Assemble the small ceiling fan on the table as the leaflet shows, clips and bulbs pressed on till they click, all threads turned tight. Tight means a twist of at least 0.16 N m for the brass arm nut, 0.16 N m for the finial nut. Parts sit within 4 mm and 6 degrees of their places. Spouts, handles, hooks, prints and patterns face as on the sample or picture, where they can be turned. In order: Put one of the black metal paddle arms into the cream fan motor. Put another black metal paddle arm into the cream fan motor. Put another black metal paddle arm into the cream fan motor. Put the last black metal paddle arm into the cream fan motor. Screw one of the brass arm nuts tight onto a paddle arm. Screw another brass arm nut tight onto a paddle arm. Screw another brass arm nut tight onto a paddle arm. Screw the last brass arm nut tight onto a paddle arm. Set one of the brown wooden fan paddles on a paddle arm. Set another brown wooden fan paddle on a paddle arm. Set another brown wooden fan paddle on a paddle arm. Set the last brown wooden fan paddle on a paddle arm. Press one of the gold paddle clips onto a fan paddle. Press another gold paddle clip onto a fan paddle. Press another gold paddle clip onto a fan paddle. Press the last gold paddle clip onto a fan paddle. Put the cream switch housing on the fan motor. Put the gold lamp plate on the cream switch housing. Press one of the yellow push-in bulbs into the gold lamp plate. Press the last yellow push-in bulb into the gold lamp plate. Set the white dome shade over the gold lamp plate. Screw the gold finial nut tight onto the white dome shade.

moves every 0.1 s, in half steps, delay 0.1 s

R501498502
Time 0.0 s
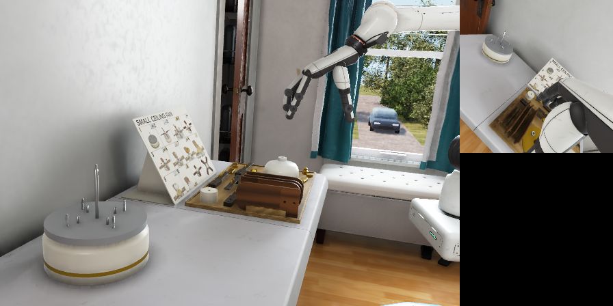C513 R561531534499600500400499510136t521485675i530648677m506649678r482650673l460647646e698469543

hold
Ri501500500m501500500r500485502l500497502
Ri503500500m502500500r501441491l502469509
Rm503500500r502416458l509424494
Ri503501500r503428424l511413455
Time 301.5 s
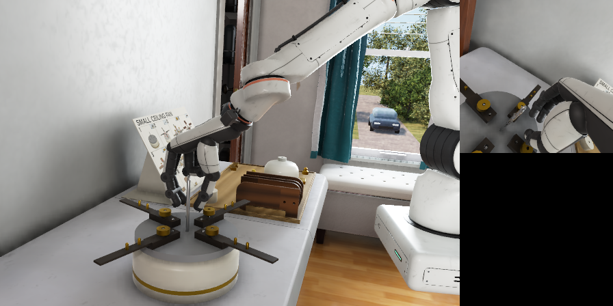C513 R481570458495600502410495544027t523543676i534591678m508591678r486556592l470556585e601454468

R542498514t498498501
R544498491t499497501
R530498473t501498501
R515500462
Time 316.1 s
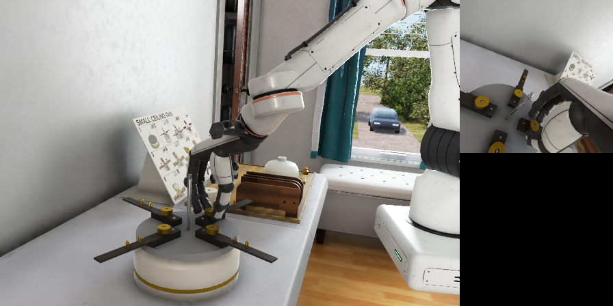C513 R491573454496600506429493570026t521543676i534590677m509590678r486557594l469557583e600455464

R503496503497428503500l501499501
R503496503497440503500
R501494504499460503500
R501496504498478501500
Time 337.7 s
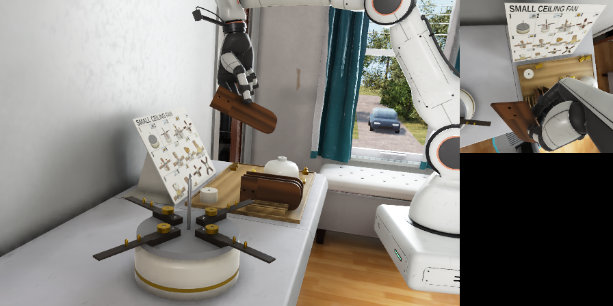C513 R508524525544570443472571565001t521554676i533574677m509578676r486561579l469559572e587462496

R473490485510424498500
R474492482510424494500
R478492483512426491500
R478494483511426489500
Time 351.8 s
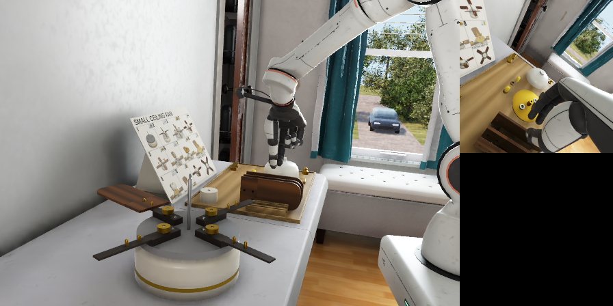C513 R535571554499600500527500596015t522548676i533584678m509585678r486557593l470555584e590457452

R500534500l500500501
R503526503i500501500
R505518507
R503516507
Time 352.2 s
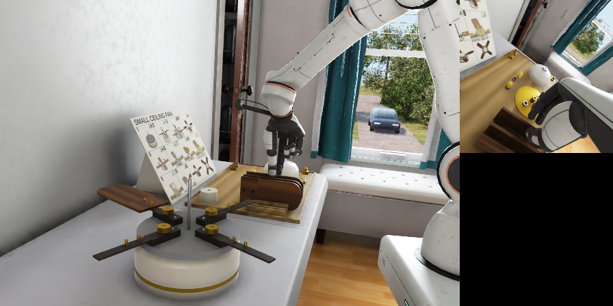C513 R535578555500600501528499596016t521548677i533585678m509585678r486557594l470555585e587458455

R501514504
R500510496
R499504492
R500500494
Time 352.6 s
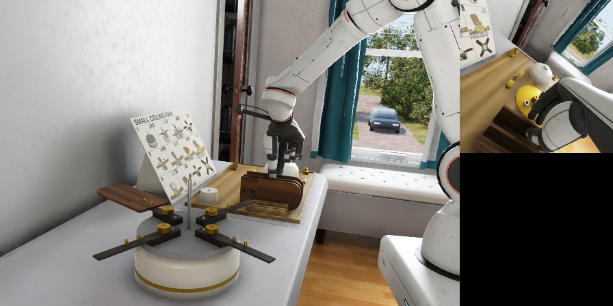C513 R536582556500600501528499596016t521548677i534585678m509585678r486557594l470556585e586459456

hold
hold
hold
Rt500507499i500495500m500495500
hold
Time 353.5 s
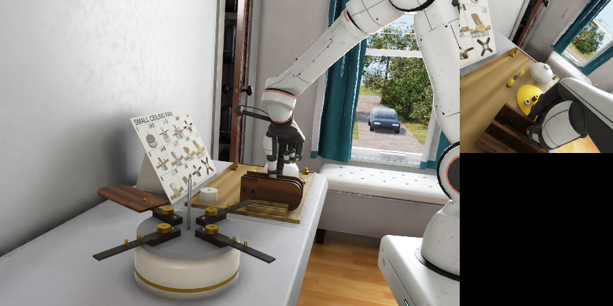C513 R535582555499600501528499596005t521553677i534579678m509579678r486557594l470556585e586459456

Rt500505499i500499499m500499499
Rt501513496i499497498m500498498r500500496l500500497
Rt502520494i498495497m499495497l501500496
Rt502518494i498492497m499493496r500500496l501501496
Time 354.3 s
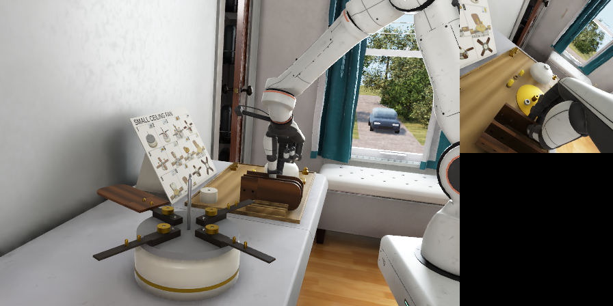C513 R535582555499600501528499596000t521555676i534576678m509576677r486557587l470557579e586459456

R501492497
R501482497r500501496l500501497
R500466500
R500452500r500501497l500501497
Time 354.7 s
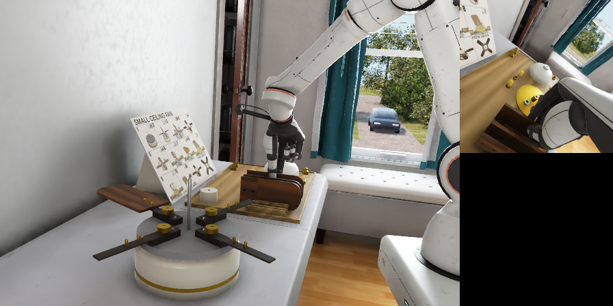C513 R535580555499600501528499596000t521555676i533576678m509576677r486558583l470558576e587459455

R501448497
R501456497r499502498l500501498
R500474500
R500488500
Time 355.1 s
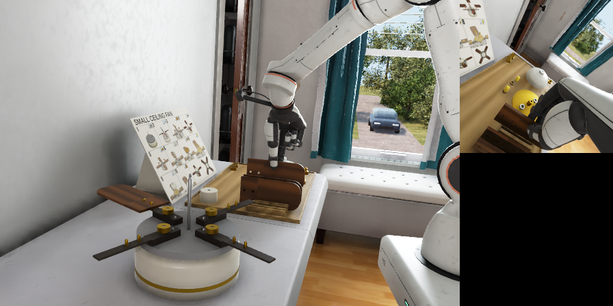C513 R535571555499600501528499596000t521555676i533576678m509576677r486559580l469559573e590457452

hold
hold
R501480497
R498454494
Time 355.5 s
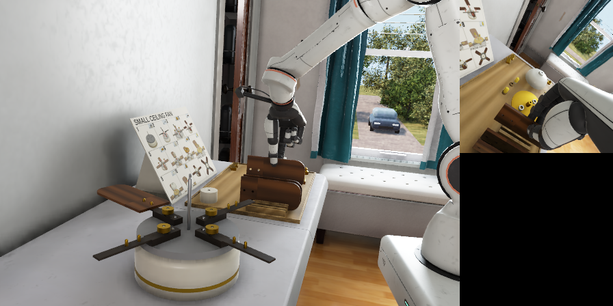C513 R535569555499600501528499596000t521555676i533576678m509576677r486560580l469559572e590457451

R490420480
R483396464
R473390442
R461396423
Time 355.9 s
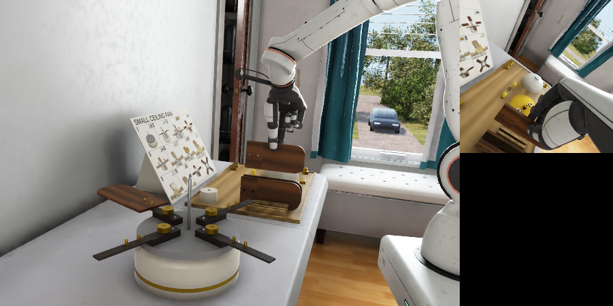C513 R533554551499600502528499596000t521555676i533576678m509576677r486560580l469559572e594454445

R453412409
R450422399497496497500
R447438394496484489500
R442448392495468481500
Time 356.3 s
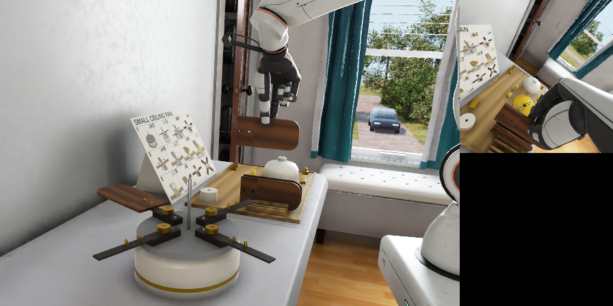C513 R524534533500600502527498596000t521555676i533576678m509576677r486560580l469559572e600451435

R442460396493450472500
R442468402492436464500
R448480413493432462500
R452486418493430462500
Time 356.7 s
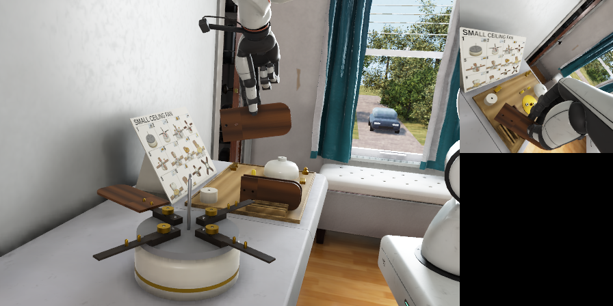C513 R513525511519598503494498600000t521555676i533576678m509576677r486560580l469559572e600451432

R458490422495430461500
R462492425497430460500
R462496427502430461500
R464498426502430463500
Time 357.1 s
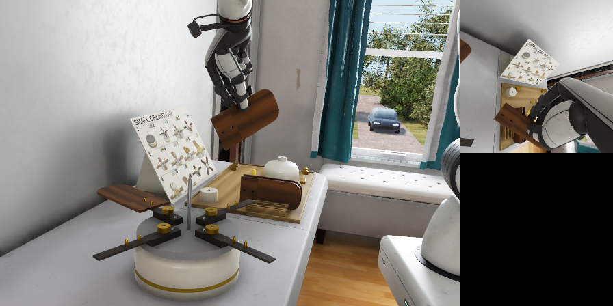C513 R504522495544588517446510584000t521555676i533576678m509576677r486560580l469559572e597452430

R469502426504432462500
R472504429506432461500
R473506431508432460500
R475506432510432460500t501517494r500502499
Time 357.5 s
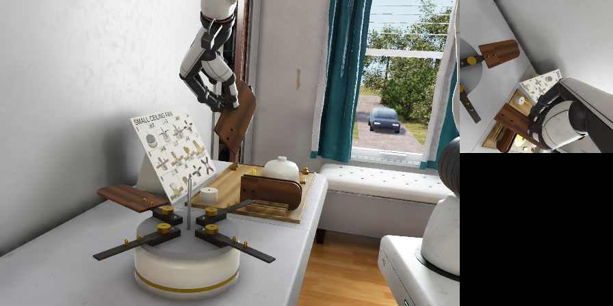C513 R497521481552572546417528549000t521555676i533576678m509576677r486560580l469559572e595452428

R478506433511432461500
R480508433512432461500
R482510434515432462500
R483512436518434463500
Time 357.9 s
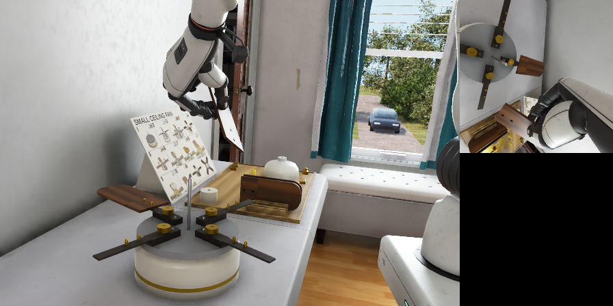C513 R491521468539551576415552509000t521555676i533576678m509577677r486561579l469560572e594452425

R484512438518434463500
R484514438520434464500
R485514439523434465500
R485516439525434464500
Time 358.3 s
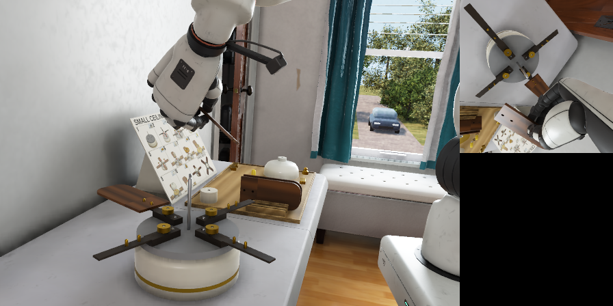C513 R485523455507531595436575480000t521555676i533576678m509577677r486561579l469560572e596452423

R485518441525436466500
R485520439528434467500
R480522439529434469500
R477526436531436470500
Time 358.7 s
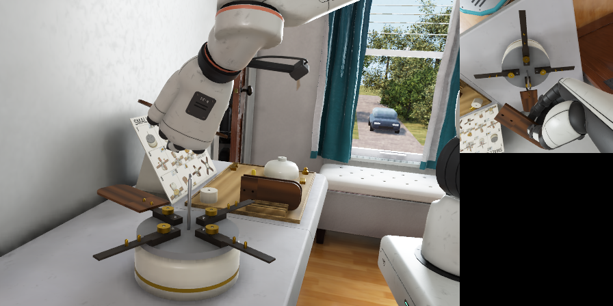C513 R479526441465515593471592475000t521555676i533576678m509577677r486561579l469560572e598451421

R471536426532440472500
R465546417529446476500
R460556410519462484500
R458566411510480492500
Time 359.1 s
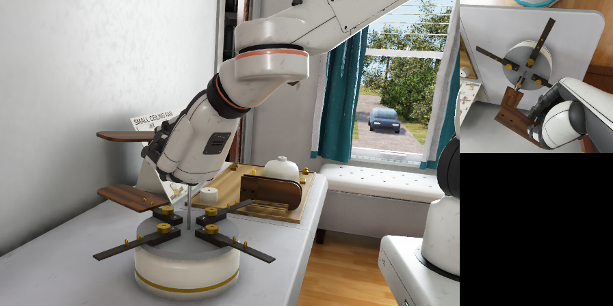C513 R470533423429506571500600492000t521555676i533576678m509577677r486561579l469560572e595452418

R458584415
R463596429500498500500
R475598448
R485592467
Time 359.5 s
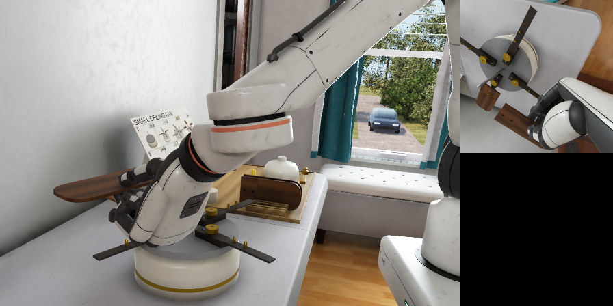C513 R460551404424505565504600497000t521555676i533576678m509577677r486561579l469560572e579459406

R495566487
R500540500
R503516503
hold
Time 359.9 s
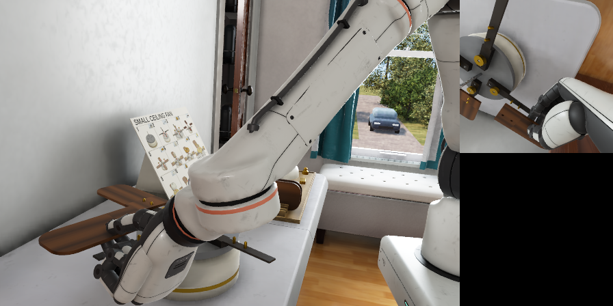C513 R458566400424505565504600497000t521555676i533576678m509577677r486561579l469560572e570465399

hold
R501498504
hold
hold
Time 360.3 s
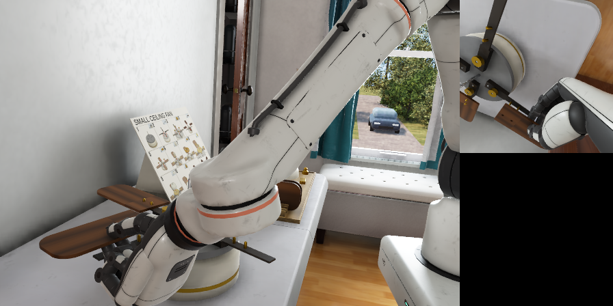C513 R458567400424505564504600496000t521555676i533576678m509577677r486561579l469560572e570465399

R503498503
R504496505
hold
hold
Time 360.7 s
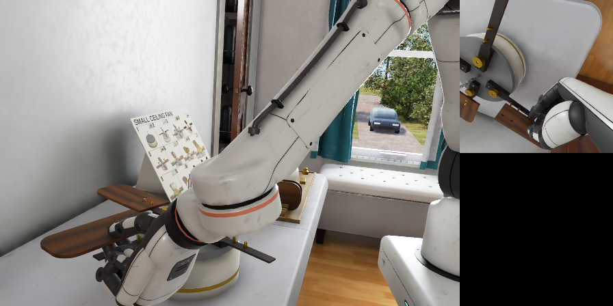C513 R458567400424506564504600496000t521555676i533576678m509577677r486561579l469560572e570465399

hold
R500512500499502503500
R497526499500502504500
R497532499
R500526500501500502500
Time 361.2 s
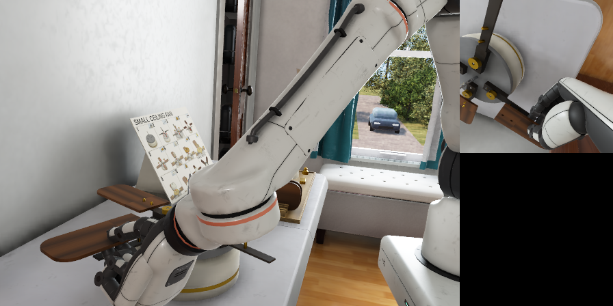C513 R458570400424505565503600496000t521555676i533576678m509577677r486561579l469560572e568467398

R503522501
R503518501
R503514501497498503500
R503512501493498505500
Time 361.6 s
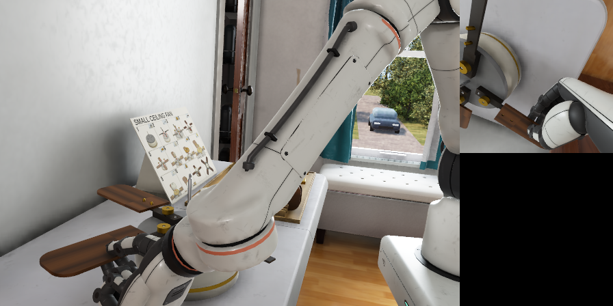C513 R458575400424504565502600496000t521555676i533576678m509577677r486561579l469560572e565469396

R503506503
R503500503498500501500
hold
hold
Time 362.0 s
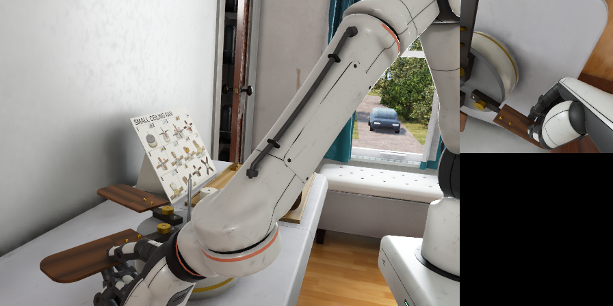C513 R458577400424504565499600494000t521555676i533576678m509577677r486561579l469560572e565469396

Rt501513496i499494497m500494497
R501498502t500504499i500498499m500498499
Rt500499500i500501500m500501500
Rt500499500i500501500
Rt500498500i500502500m500502500
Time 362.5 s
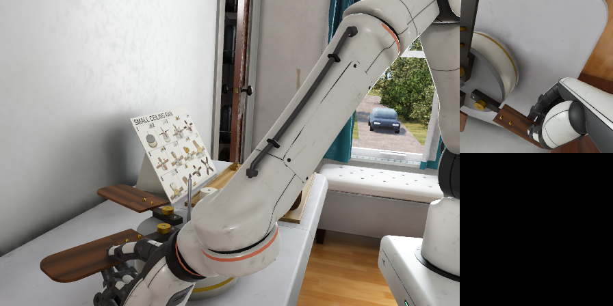C513 R458577400424504565500600494003t521553676i534577678m509578678r486561579l469560572e565469396

Rt500498500i500503500m500502500
Rt500495500i500507500m500507500r500499502l500499502
Rt501494500i500508500m500507500
Rr500497509l501497507
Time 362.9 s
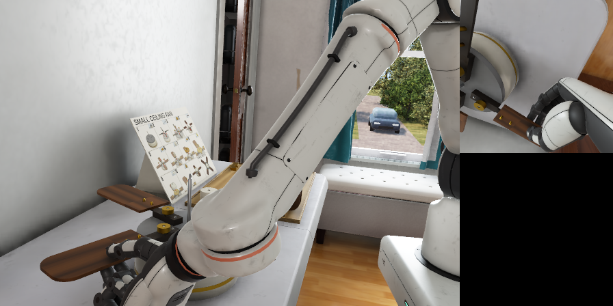C513 R458577400424504565500600494012t521549676i534582678m509582678r486561580l469559573e565469396

Rt501499500r500498505l501498504
Rr500498509l501498508
Rr500499507
Rl501499506
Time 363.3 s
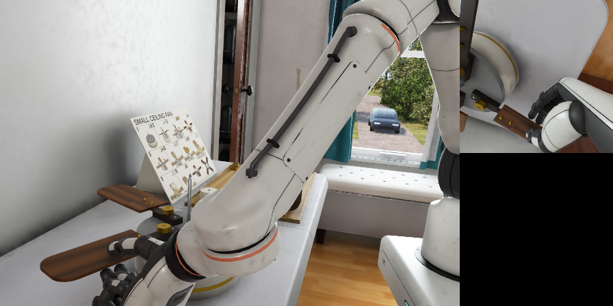C513 R458577400424504565500600494018t522547676i534586678m509586678r486558589l469556580e565469396

hold
Rr500500501
Rr500500501
R504498500
R514498492
R527496481
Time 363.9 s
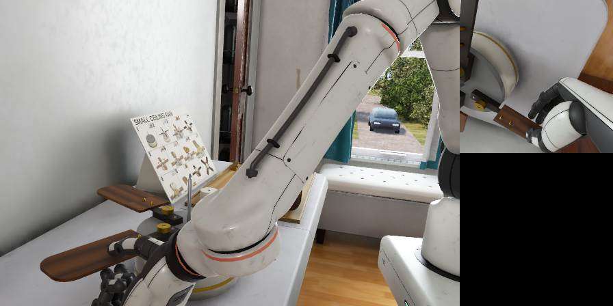C513 R458577400424504565500600494018t522547676i534586678m509586678r486557594l470555584e566469396

R538496470
R543492468
R531468479
R514436497498504501500
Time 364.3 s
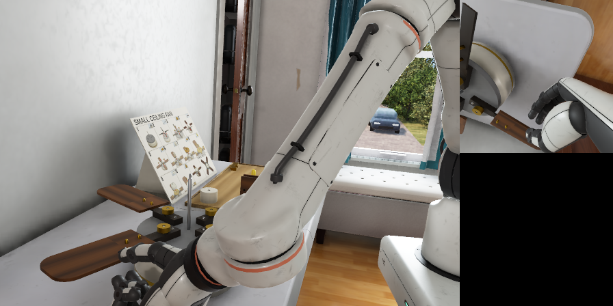C513 R465577394424504564500600494018t522547676i534586678m509586678r486557594l470555584e569468394

R504404511497510503500
R506384521496516506500
R511376534493524509500
R517384549490534513500
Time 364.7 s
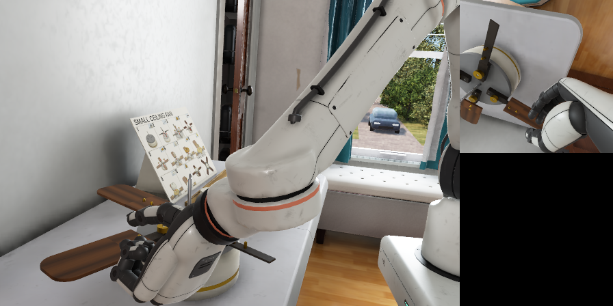C513 R467558395427504569497600492018t522547676i534586678m509586678r486557594l470555584e578461400

R521396563488544518500
R524408577487554522500
R527422590487562527500
R531436600488566529500
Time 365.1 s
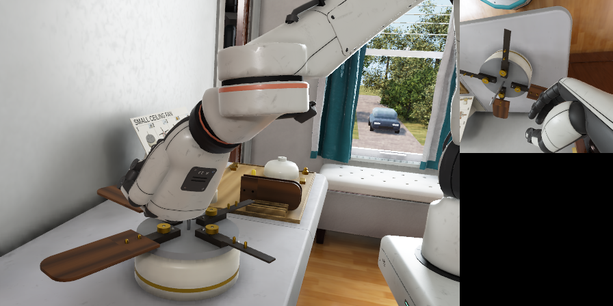C513 R473536409450504587482597485018t522547676i534586678m509586678r486557594l470555584e584456408

R532452608488570530500
R533466610489570532500
R532476614490572534500
R534484618492572535500
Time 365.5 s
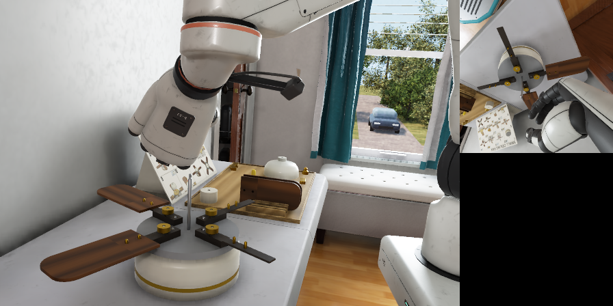C513 R483525431496509600455589491018t522547676i534586678m509586678r486557594l470555584e584456413

R534494618496572534500
R534500620498570533500
R536506623501570534500
R538510625503570535500
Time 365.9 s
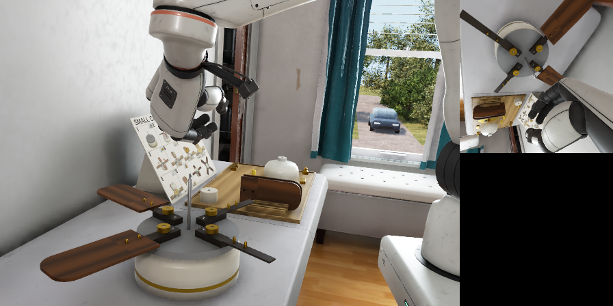C513 R492524456544519588436575516018t522547676i534586678m509586678r486557594l470555584e579457419

R539516626505570535500
R539520626504568533500
R542526628506568532500
R546528628511568532500
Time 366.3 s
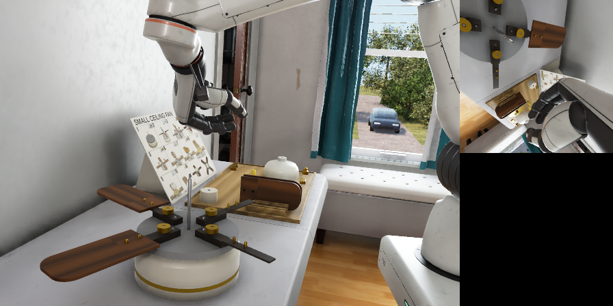C513 R503529480576534556437558552018t522547676i534586678m509586678r486557594l470555584e574459427

R547534630514570531500
R548538627514568529500
R550544627515568528500
R554548625517568526500
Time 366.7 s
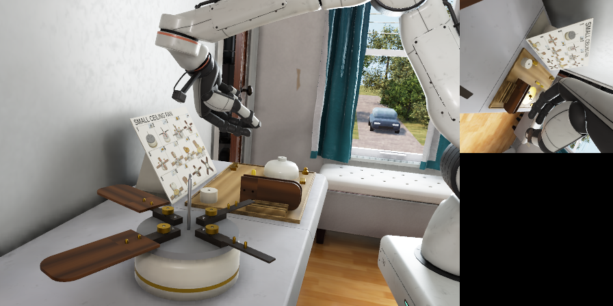C513 R513537505585550515462541583018t522547676i534586678m509586678r486557594l470555584e568463440

R552554621518566523500
R553560619520564522500
R551566609520560518500
R549570597519554516500
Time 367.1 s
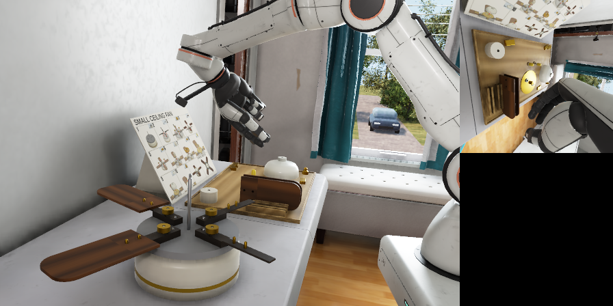C513 R523549529573565480502527596018t522547676i534586678m509586678r486557594l470555584e564471456

R538570575515542511500
R528564554512530508500
R516550530509518505500
R510534513505508502500
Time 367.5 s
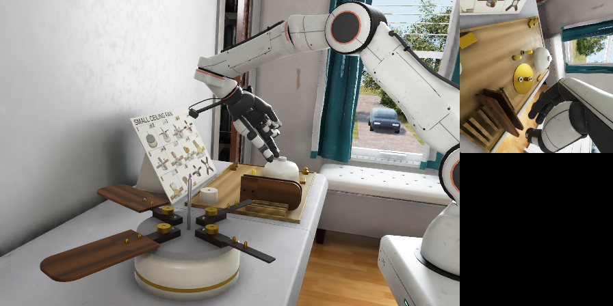C513 R530565545558574465532519593018t522547676i534586678m509586678r486557594l470555584e561480470

R503514503
R502504499
hold
hold
